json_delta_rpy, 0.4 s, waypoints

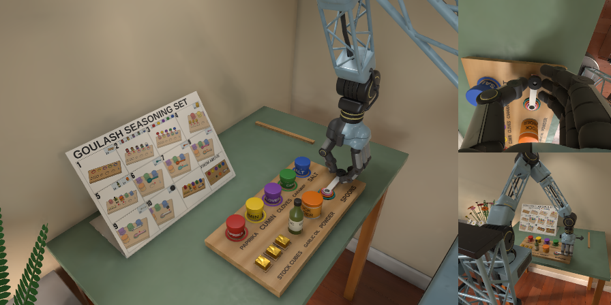R 505 -242 62, 0 0 -100, -99 -13 0, 25, tips 0 -24 176, 30 19 177, 0 24 178, -30 19 177. Camera 166 518 686, 60 -55 -58, -70 -72 -5

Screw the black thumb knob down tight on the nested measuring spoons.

{"arm": {"position": {"x": -1.1, "y": 0.4, "z": -0.4}, "rotation": {"roll": -0.3, "pitch": 0.4, "yaw": -40.3}, "grip": 0.06, "thumb": {"thumb_x": 0.0, "thumb_y": 4.9, "thumb_z": -1.4}, "index": {"index_x": 0.0, "index_y": 0.2, "index_z": 0.0}, "middle": {"middle_x": 0.0, "middle_y": -6.1, "middle_z": -1.8}, "ring": {"ring_x": 0.0, "ring_y": -0.1, "ring_z": -0.1}}}
